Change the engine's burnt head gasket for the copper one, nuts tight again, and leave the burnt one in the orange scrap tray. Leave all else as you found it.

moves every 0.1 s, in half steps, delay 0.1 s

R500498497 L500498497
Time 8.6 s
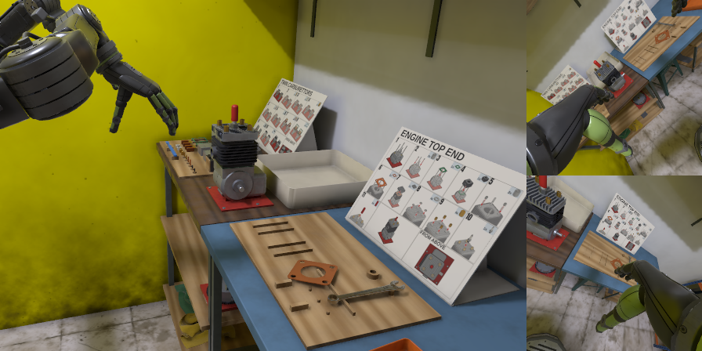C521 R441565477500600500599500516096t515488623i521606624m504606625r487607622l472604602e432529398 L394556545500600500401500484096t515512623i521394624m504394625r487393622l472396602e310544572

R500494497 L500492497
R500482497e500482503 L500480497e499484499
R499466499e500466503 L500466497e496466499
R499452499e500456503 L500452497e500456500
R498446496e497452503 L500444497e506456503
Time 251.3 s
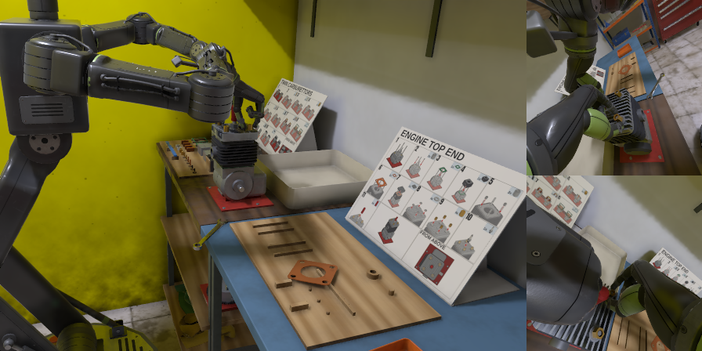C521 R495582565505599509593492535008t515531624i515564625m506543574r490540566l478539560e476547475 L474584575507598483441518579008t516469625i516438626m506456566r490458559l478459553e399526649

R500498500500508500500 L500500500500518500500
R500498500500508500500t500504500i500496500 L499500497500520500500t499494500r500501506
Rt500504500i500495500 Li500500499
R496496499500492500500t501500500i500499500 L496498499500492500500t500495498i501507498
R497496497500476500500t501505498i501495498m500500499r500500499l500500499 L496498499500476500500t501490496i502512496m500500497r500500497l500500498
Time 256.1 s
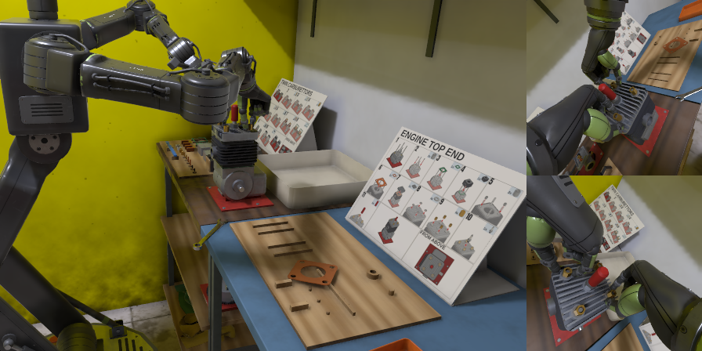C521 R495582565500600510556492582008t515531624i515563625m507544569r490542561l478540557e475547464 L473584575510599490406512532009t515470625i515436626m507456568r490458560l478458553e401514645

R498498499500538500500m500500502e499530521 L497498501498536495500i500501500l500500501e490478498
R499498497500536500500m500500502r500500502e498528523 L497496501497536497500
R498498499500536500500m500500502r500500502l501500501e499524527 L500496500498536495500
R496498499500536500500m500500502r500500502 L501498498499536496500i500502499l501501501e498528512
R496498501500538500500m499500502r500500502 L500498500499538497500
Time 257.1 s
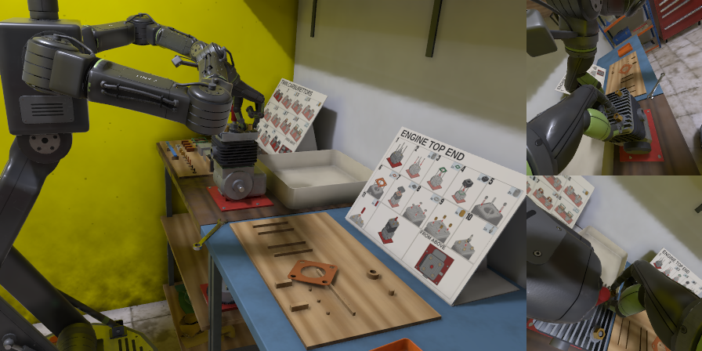C521 R495582565505599509593492536007t515531624i515563626m506543574r490541565l478539560e475554476 L474584576506598483441518579008t515470625i515436626m507457571r490459563l478459556e399527649

R498496495500500500500
R499498497i500501500 Lm500500502r500501501
Lr500501501l501501501
R500500500 L499498497r500500502
Rr500500501 L499498496m500499501
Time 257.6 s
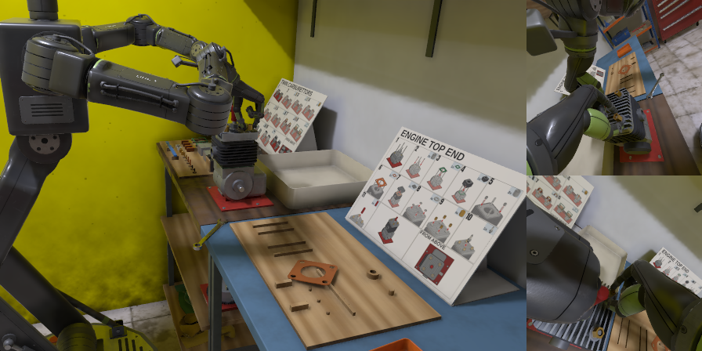C521 R495582565505600509593492536008t515531624i515563626m506544574r490541565l478539560e475554476 L474584576506598483441518579008t515469625i515436626m506457573r490460565l478460558e399527649

R499500497 Lr500500501l500500501
hold
Ll500501501
hold
R498498499500502500500t500504500i500495500 L499498497500502500500t500494500i501507500
R498496499500504500500 L499498497500508500500
Rt500504500i501494500 L496498499500510500500t500494500i501507500
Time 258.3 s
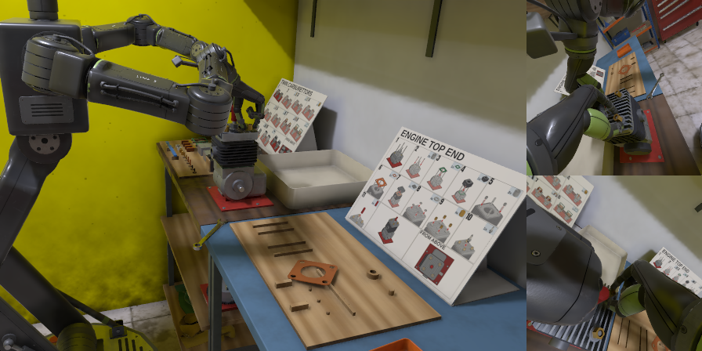C521 R495582565505600509594493535005t515532624i515562626m506544574r490540566l478539560e475554477 L474584575506598482442518580004t515467625i516439626m506456574r490460566l478461559e400528649

Rt500504500i500499499 L498498499501504498500t500497499i500504499
R499498497500488500500t500499500i500497499 L498500499500488500500t500493497i501510496m500500499r500500499l501500499
R499498497501472498500t500504499i501493498m500500499r500500499 L496500499500470500500t501488496i502514495m500500497r500500497l501499497
R499498497501462498500t501509497i502488497m500500497r500500497l501501498 L497498497502460501500t501486495i503515494e495434492
R499496497500460500500t501513496i502486496 L496498499503458503500t501487496m500500497r500500497l501500497
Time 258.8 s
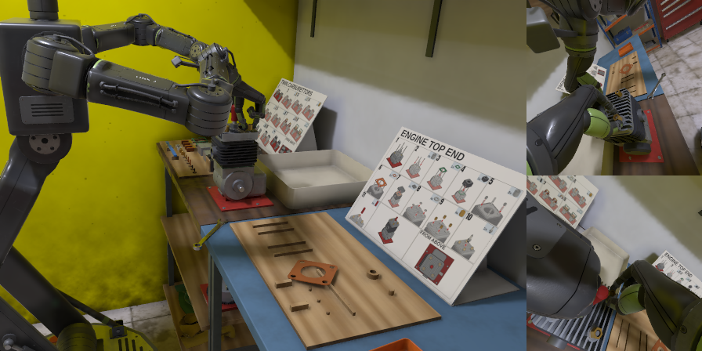C521 R496582565504599509588492547002t515534624i516559626m506544574r490541566l478539559e474554472 L474584575508598483434518573001t515465624i516441626m506456572r490460564l479461557e399521649

R499496497500460500500m500500497r500500497l501501497 L496498499503460503500m500500497r500500497l500500498e504444482
R499498497500460500500m500500497r500500497 L494498498501462503500m500500497r500500497l500500498e503480492
R498498499500460500500i502486495m500500497r500500497l500500498 L494498498501460503500i501514495m500500497r500500497l500500498
R498498499500460500500m500500497r500500497l500500498e500484477 L496498499502458505500
R499498497500444500500m500500497r500500497l500500498 L497498497504442508500t503488496m500500497r500499497l500499498
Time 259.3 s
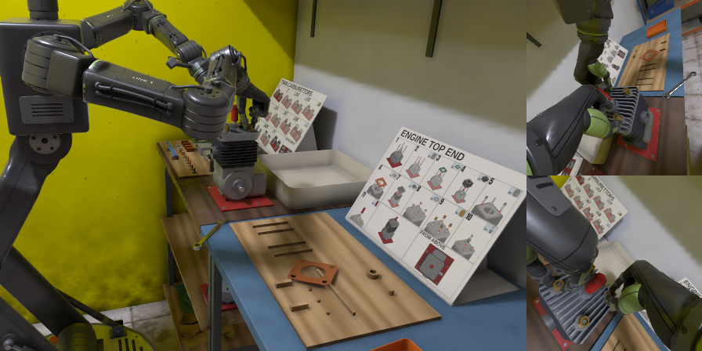C521 R496582565501600510564492576001t515535624i516558626m506544569r490541561l479540556e474552466 L473584575510599489411514544000t514464624i517441626m506456568r490460560l479460554e400514646

R499498497500426500500 L497498497503424510500
R499498497502418501500m500500497r500501497l500501498 L498498499501414509500
R498498499502416501500 L496498499500412506500t503488496m500500497r500499498l500499499e562492446
R498498499500414500500m500500497l500501498 L496498499501412503500
R498498499500408500500 L496498499502408501500e569492423
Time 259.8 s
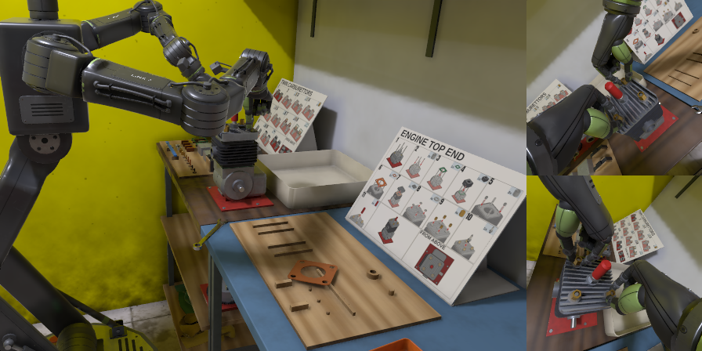C521 R496582565495600508499492600001t516535624i516558626m506544565r490541557l478541553e475552470 L474584575508600496404507473001t516464624i516441626m506456564r490459557l478459552e414514634

R498498499500400500500m500501498r499501499l500501499 L496498499500400500500m500499499r499499499l500499499
R497498501501404498500 L496498499500404500500e559506419
R497498501501418498500 L498498499500418500500
R497498501499446497500 L496498499502446501500
R496498499499478497500 L496498501500476500500
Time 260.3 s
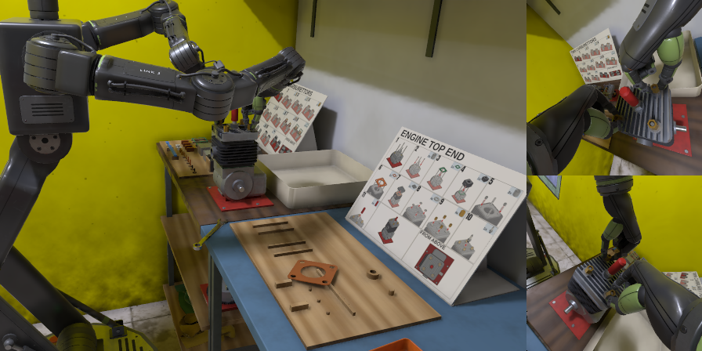C521 R496582565491600503426491567001t516535624i516558626m506545563r490542556l478542551e474546495 L474584575508600503455507411002t516465624i516442626m506455562r490458556l478458551e428515616

hold
R496498499500500500500
hold
Ri502487495r500501499 Li502513496r500499500
Rt500505498i501494498r500501500 L498498499500504500500t500494498i501506498
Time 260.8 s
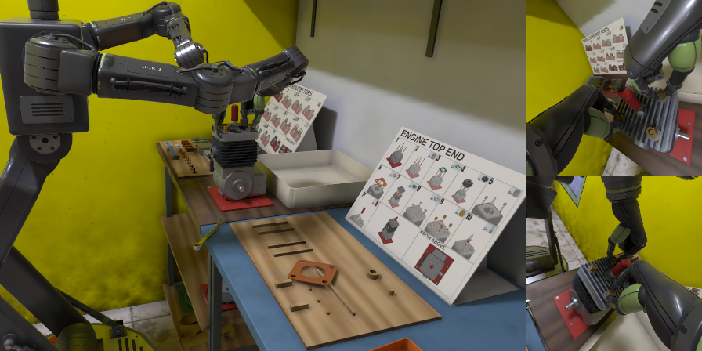C521 R496582565492600502423492563001t515535624i516558626m506545563r489542556l478542551e474546496 L474584575508600504461506408002t516465625i516442626m506455562r490458556l478458551e428516616

R496498499500504500500t500499500i500501500r500499500 L497498501500506500500t500501500i500499500r500501500
R496498499500516500500t500498500i500502500r500499500e506498483 L497498501500514500500t500503500i500498500r500501500
R498498499500530500500t500496500i499504500 L497498501500528500500t500504500i499496500
R499498497500554500500i499504500 L497498501500554500500i499496500
R497498497500582500500t500498500 L497498501500584500500m500500501r500500501l500500501e453488566
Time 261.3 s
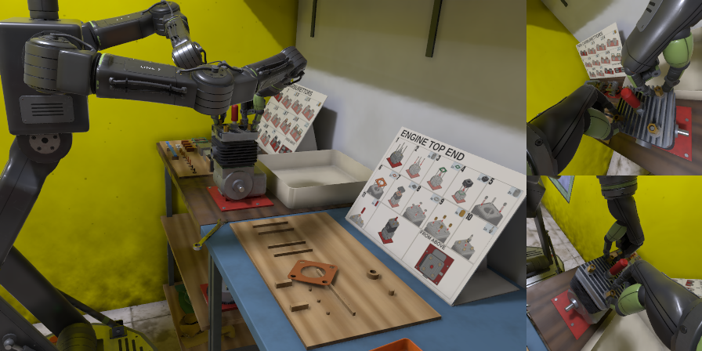C521 R496582565492600503435492575006t515532624i515562626m506545563r490542556l478542551e475548486 L474584575508600502445506417007t516469625i516439626m506455563r490458556l478458551e425515621

R495498496500594500500m500499505r500499502l501498503 L496498501500594500500m500501505r500501502l500502503
R494496498502590501500m500499504r500499506l500499503 L496498501500590500500t499500500m500503506r500501506l501502505e438502577
R496496501502586501500m500499508r500499505l500499504 L497498501498586499500m500501504r500501505l501501503
R496500501500584500500m500500505 L499498502499584496500m500500502l501502503e435510566
R494500500499584502500r500500502e493524485 L499498502499584491500m500500502r500500502l501502503
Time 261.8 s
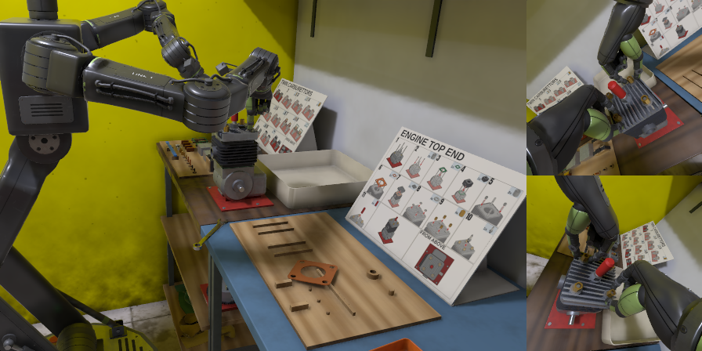C521 R496582565496600509512492599008t515531624i515564626m507543569r490540561l478541555e474549465 L473584575507600496401507485008t515470625i515436626m507457568r490460561l478460555e408515640

R496498501501578503500m500500502r500500502l500500502e491550507 L497496501497578490500m500500502r500500502l500501504
R498498499502560501500m500500503r500500502e492546516 L499496502496558492500m500500502r500500502
R499496497500546500500r500500502e494530521 L500498500498544495500m500500502r500500502e479488510
R499498497500540500500r500500502l501500501 L500498500497538497500m500500502r500500502l501500501e490476498
R499500497500538500500m500500501r500500502 L500496500497538497500m500500502r500500502
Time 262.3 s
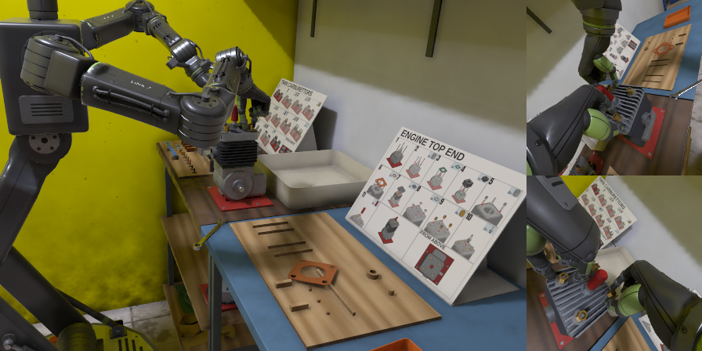C521 R495582565501599510565492575008t515531624i515564626m507544573r490540564l478541557e473558468 L473584575510599489410513542008t515470625i515436626m507457571r490460564l478461559e400513646

R496500499500538500500 L500496500498538495500m500500502
R496498499498538499500l500499501 L500498500498538495500m500500502e498532512
R497498501498540499500 L500498500499540497500e498570523
R497498501500542500500 L498500499499542497500m500499501e504586518
R496498499500534500500l501500501 L498498499499536497500
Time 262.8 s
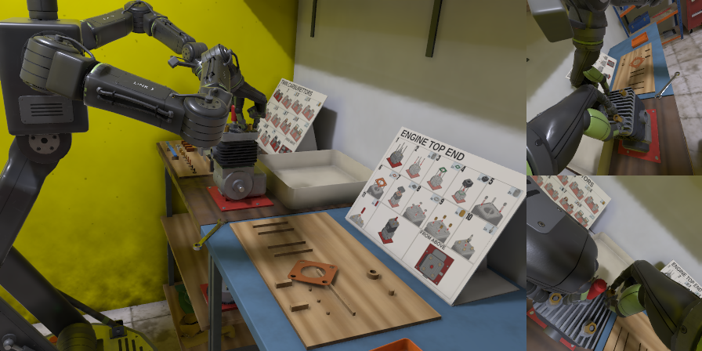C521 R495582565504599510588492546008t515531624i515564626m507543574r490540566l478540559e473559475 L474584575508598484432517571008t515470625i515436626m507457573r490460566l479461560e399523649

R497498497500518500500l501500501 L496498499500520500500e502540505
hold
R499498497
hold
hold
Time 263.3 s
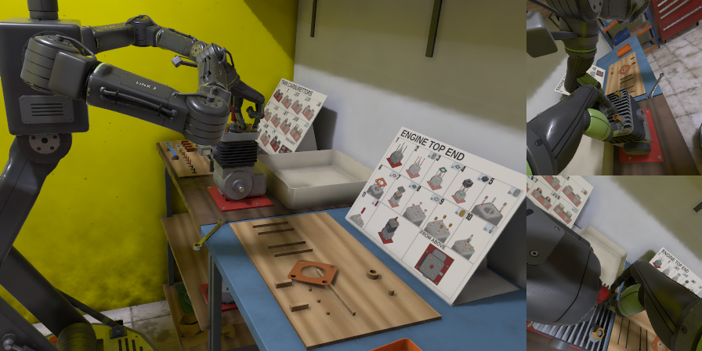C521 R495582565505599509593492535008t515531624i515564626m507543574r490540566l479539560e473559478 L474584575506598483441517579009t515470625i515436626m507456574r490460566l479461560e399528649

R498498499500508500500t500503500i501494499 L498498499501504498500t500496500i501505500
R498496499500516500500t500504500i501493499 L498498499501508498500t500494500i501507500
Rt500504500i501494500 L498498499500504500500i501507500
R499498497500498500500t500504500i500501500 L499500497500496500500t500495500i500502499
R499498497500480500500t500499500i500498500 L499500497500480500500t500497499i501506498
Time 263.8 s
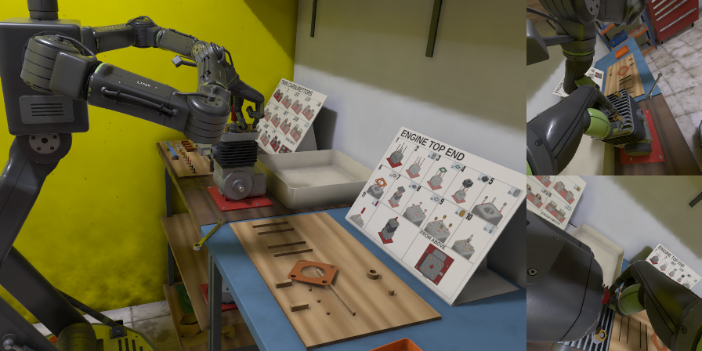C521 R496582565506599509595492529003t515534624i516560626m507544574r490540566l479539560e473559479 L474584575506598483443518580002t515466625i516440627m507456574r490460566l479461560e399528649

R499498497500464500500t500504499i501493498m500500499r500500499l500500499 L496500499500464500500t500492497i501510497m500500499r500500499l500500499e492454497
R499498497500458500500t501509497i502488496m500500497r500500497l500500497 L497498497501458503500t501488495i502515495m500500497r500500497l500500497e498428487
R499498497500458500500t501512496i502486495 L497498497503460503500t501487495i502516494l501500497e506422477
R499498497500460500500m500500497r500500497l501500497 L496498499503460503500t502487496m500500497r500500497
R499498497500460500500t500512496i502486495m500500497r500500497l501501498 L496498499502460505500m500500497r500500497l501499497e507470486
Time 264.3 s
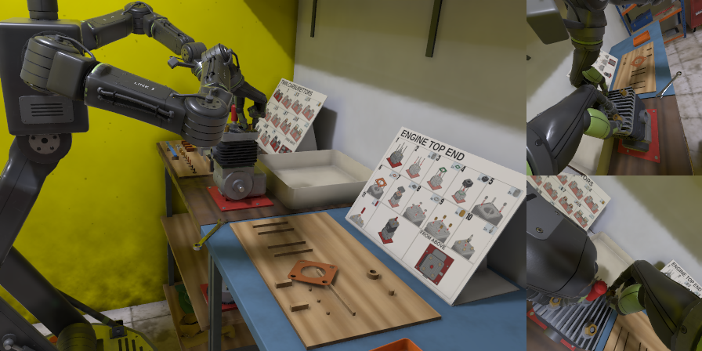C521 R496582565503600509580492559001t516535624i516558625m507544571r490540563l479540557e473558471 L474584575510599487420516558001t515464624i516442626m507456571r490460563l479461557e399512646

R499498497500460500500m500500497l501501498 L496498499501460504500m500500497
R498498499500452500500m500500497r500500497l500500498e502480471 L494498498502452505500m500500497r500500497l500500498
R498498499500434500500m500500497l500500498e508448467 L496498499502436507500m500500497r500499497l500500498
R499498497502420501500m500500497r500501497l500500498e508444477 L498498499501422509500
R501498498502418501500 L496498499501418509500i503515495m500500497r500499498l500499498
